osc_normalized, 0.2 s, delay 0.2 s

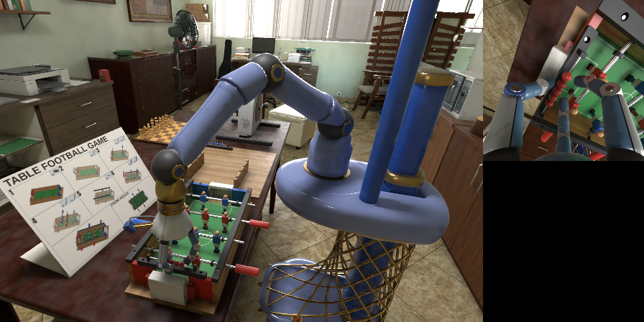R 404 480 98, 0 10 -100, 4 -99 -10, 37, tips 0 -24 146, 23 14 147, -24 14 147. Base. Camera 130 898 620, 23 -86 -45, -96 -27 3

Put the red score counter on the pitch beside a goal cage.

[0.000, 0.000, 0.000, 0.000, 0.000, 0.000, 0.63, 0.000, 0.000, 0.000, 0.000, 0.000, 0.000, 0.000, 0.000, 0.000, 0.000, -0.047, 0.001]
